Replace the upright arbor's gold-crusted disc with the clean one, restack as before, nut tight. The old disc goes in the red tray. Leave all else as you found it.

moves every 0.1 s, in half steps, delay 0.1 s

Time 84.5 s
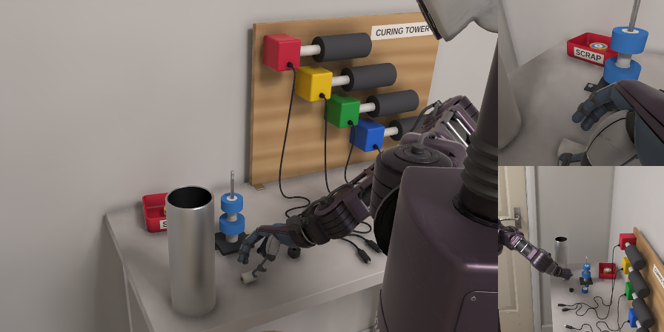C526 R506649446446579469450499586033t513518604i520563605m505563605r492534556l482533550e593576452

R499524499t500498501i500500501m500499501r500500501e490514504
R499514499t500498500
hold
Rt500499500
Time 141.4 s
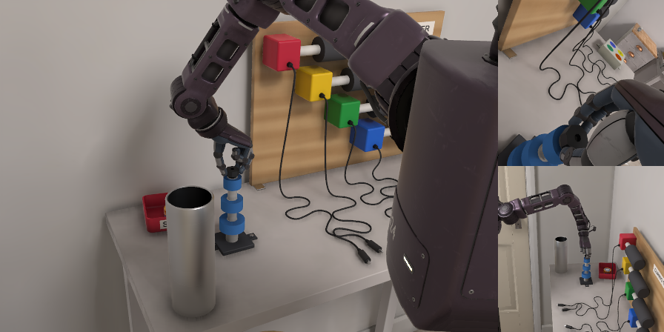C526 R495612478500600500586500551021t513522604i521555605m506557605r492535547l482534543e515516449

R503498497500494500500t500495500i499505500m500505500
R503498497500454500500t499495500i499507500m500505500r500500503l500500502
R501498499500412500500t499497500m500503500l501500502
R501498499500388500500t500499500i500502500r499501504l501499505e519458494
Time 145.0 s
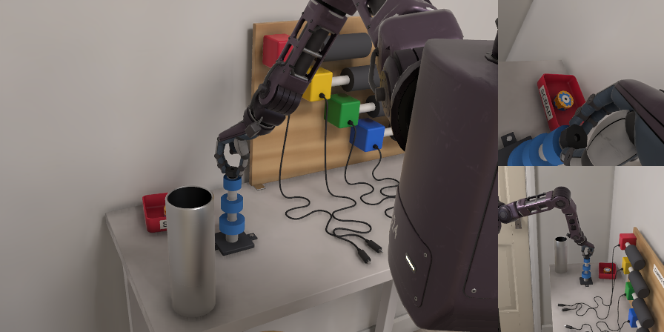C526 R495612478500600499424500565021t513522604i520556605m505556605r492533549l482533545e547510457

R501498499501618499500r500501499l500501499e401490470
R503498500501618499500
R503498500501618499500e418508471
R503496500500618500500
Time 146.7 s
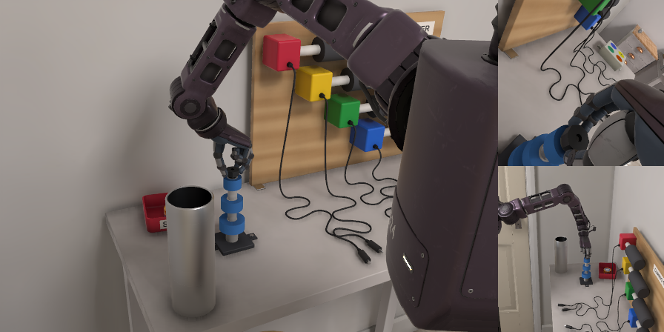C526 R495612478500600500584500554022t509522604i521555605m506558605r492536547l482535542e514516448

R504498496500498500500t500496500i499505500m500505500
Rm500504500
R503498500500488500500m500501500
R503498500500456500500t501499500i500502500r500499501l500500501
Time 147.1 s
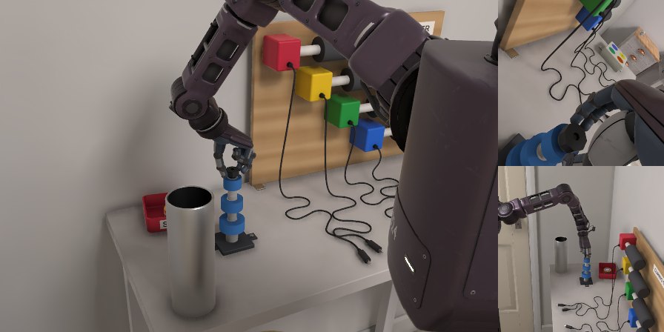C526 R495612477500600500583500555030t509518604i520560605m506562605r492536547l482535542e514516448

R503498500500420500500t502499500r500498503l501498502
R501498499500396500500t503499501r500499505l500499503
R503498497500386500500l501498504e546472513
R502498496499382501500r500500502l500499505
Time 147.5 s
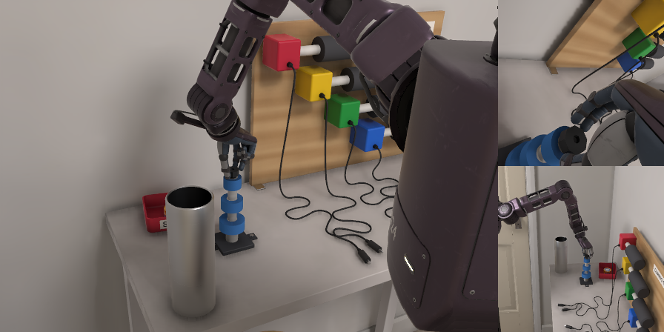C526 R495612478501600500540499591032t511517604i520561605m506562605r492534550l482533545e517510447

R500500497499380501500t501500500r500500503
R499500499500380500500
R497498497501380501500e592504531
R499498496500380503500r500500502l500500501
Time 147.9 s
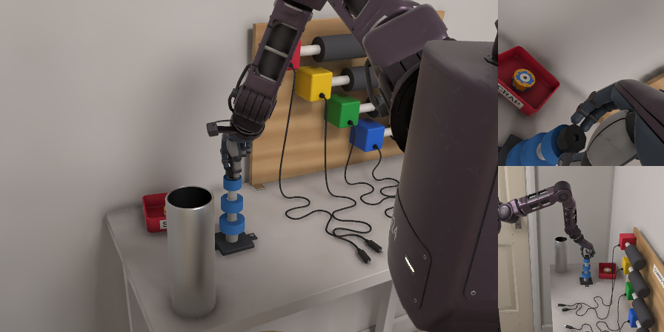C526 R495612478501600500459501591032t512517605i520561605m506561605r492534554l482532549e532507453

R500498497501386501500
R500500497501398501500
R501500499501410499500
R500500497501410499500
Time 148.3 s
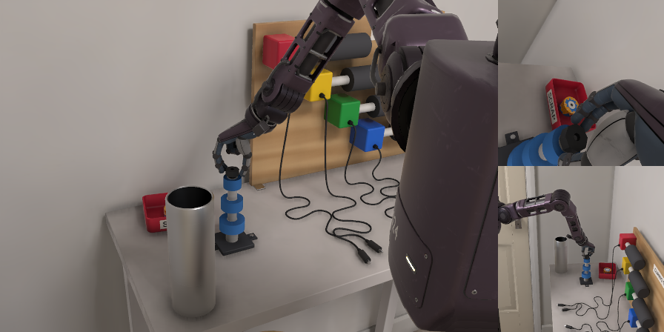C526 R496612478500600500407500537032t512517605i520561605m506561605r492534555l482532550e551512458

R499500499500406500500e556574515
R496498496500404500500
R495496497499422501500
R497496497500446500500t500506500i500495500m500495500
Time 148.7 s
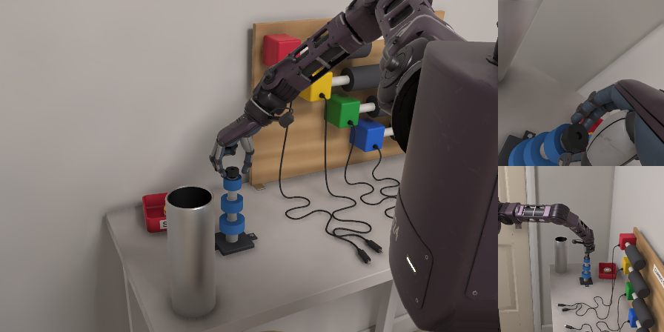C526 R496612478500600501403500474032t512517605i520561605m506561605r492534555l482532550e563525461

R497498497500470500500
R499498496500484500500i499494500m500495500
R500498497i499494500m500499500
Rt501506499i499497499m500497499
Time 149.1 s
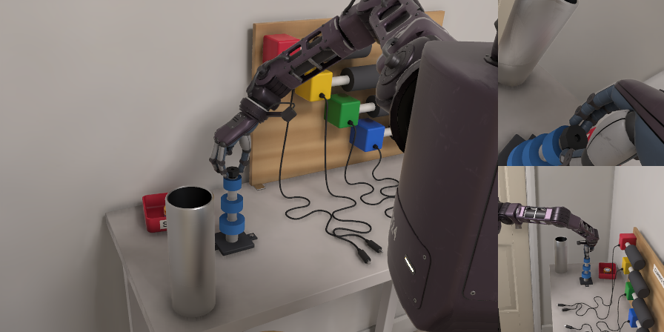C526 R495612478500600500411500455024t512521605i520557606m506558606r492534555l482532550e561530462

Rt501514496i499494498m499493497r500500498l501501498
R501498499500506500500t502516495i499493497m499492497
R500498497500528500500i499493498r500500497
R500498497500550500500t501514496i499492498m500492497l500500498
R500498497500570500500t502515496r500500498
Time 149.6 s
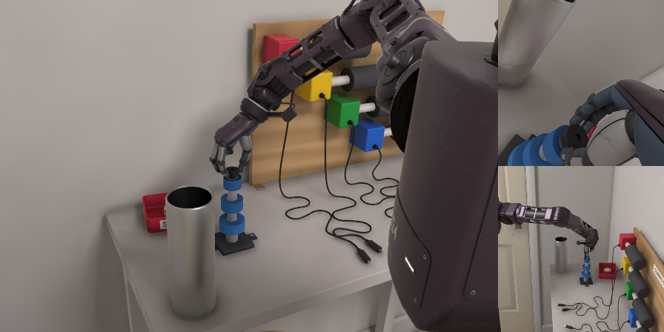C526 R496612478500600500406500466021t511523604i520556605m505557605r492534553l482533548e562527461

R500498497501580499500t504516496i499491498m500491497r500500498l500500498
R499498499501578499500t507519494i498490497m500489496r500500498l501500498
R500498500501564501500t510520494m499488496r500500498
R500498503501546501500t514520494m499487495r500500498l500500498
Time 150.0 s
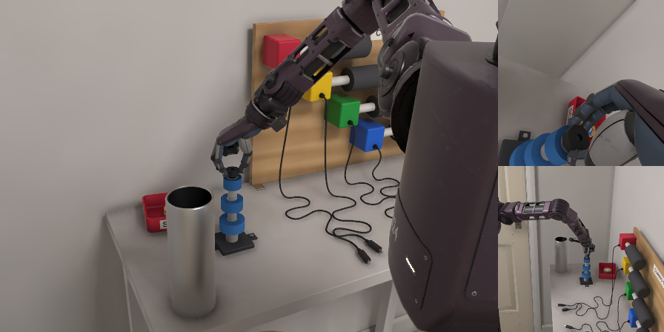C526 R496612477501600500401501517018t504525603i521554605m506558605r492534550l483533546e558517459

R501498501500524500500t516520494r500500498
Rt517520493
R501498501
Rt517520493m498487495r499501499l500501499
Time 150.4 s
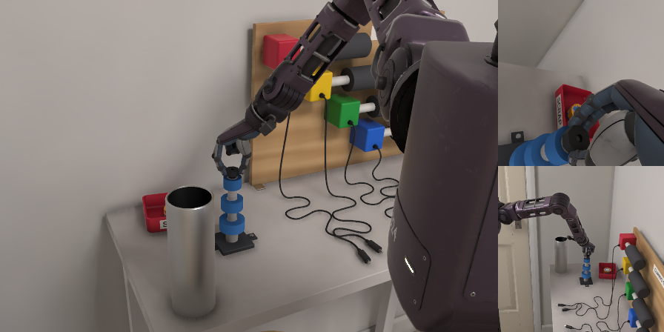C526 R495612477500600500405500531019t505524603i521554605m506557605r492534548l482533544e556515459

Rt514518495i498492498m498489496
R501498501501498499500t507507499i499497499m499495499r500501500
R501498501501494499500t500499500i500501500m501501500r501499501l500499501
Rt500497500i500503500m501503500
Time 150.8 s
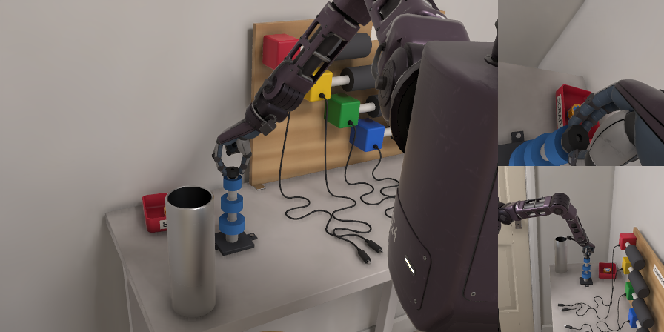C526 R495612477501600500404501529020t504524604i521555605m506558606r492535548l482534543e556515459

Rt500495500i500505500m501505500
Rt504492501i499507500m500506500r500500502l500500501
Rt505496501m499501500r499500502l500500503
R499484496t506487501i499514500m499511500r499500504l501499503
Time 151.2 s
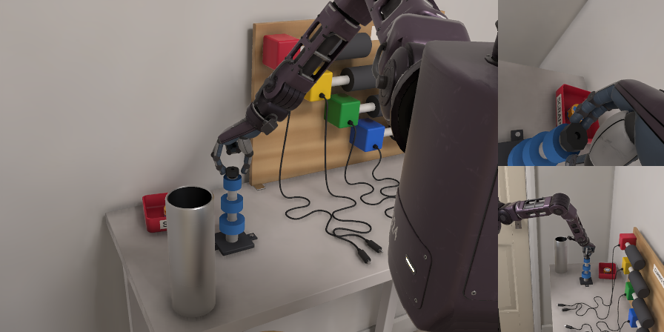C526 R496612478501600500404501529032t506518604i521561605m507564606r492534550l482533545e556515459

R499466496t504486500i499514500m499512499
R502444490500504500500t503488500r500499502l501499502
R507428481500512500500m500505500r500500502
R517434458501528501500e488416460
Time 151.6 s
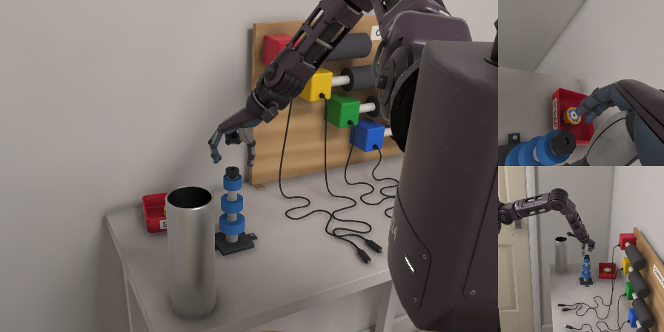C526 R496602476501600500405500532059t512504605i520575605m506575605r492533553l482532548e557506455

R528450435499546501500l500500501e470414452
R531470424499552501500r500500501
R533478425500552500500r500500501l500501501
R528486441501542499500e482470476
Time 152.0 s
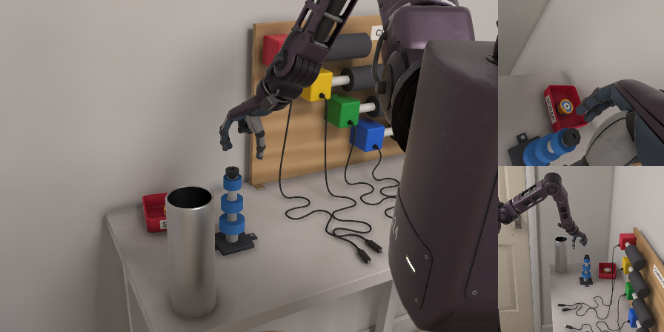C526 R502594463499600500421499561060t512503605i520576605m506576606r492533555l482532549e550491446

R522490459499532499500e499488490
R513496478499518499500e506498498
R505498490e503500500
hold
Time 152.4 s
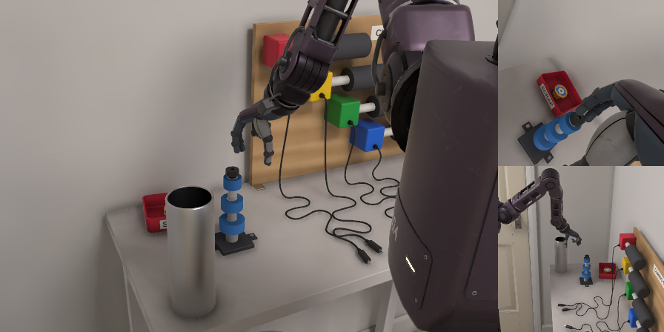C526 R506593457500600500431500573060t512503605i520576605m506576606r492533555l482533550e550489444

hold
hold
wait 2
R497500497
hold
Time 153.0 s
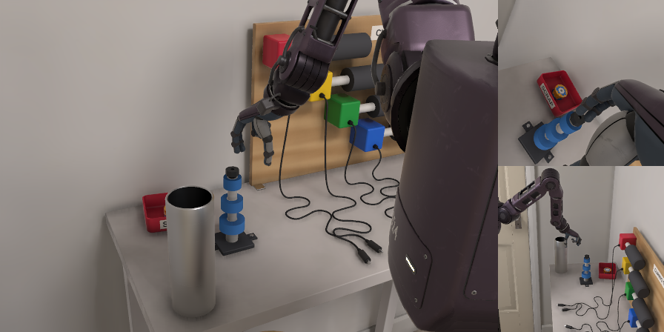C526 R505593457500600500431500572060t512503605i520576605m506576606r492533555l482533550e550489444

R497500497
hold
hold
hold
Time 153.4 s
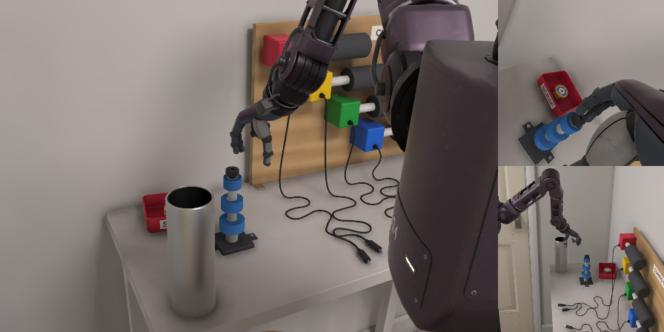C526 R505593457500600500431500572060t512503605i520576605m506576606r492533555l482533550e550489444

hold
hold
hold
hold
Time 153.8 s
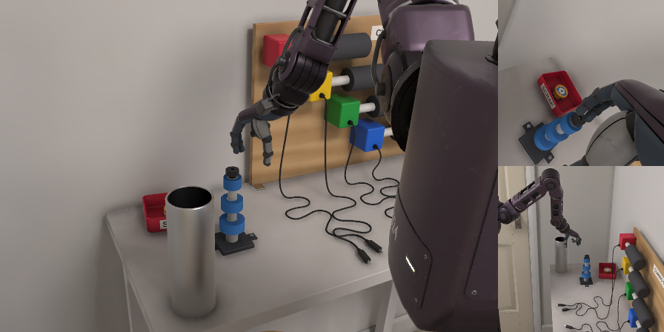C526 R505593457500600500431500572060t512503605i520576605m506576606r492533555l482533550e550489444

hold
hold
hold
hold
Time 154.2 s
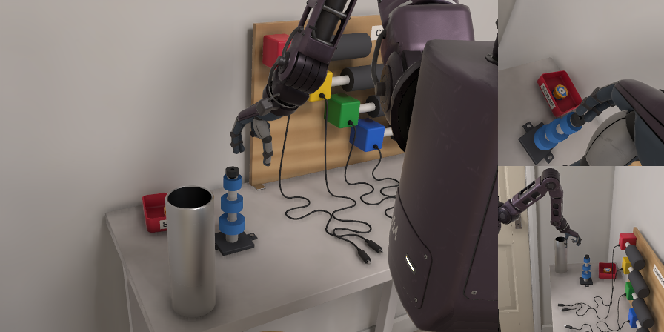C526 R505593457500600500431500572060t512503605i520576605m506576606r492533555l482533550e550489444

done
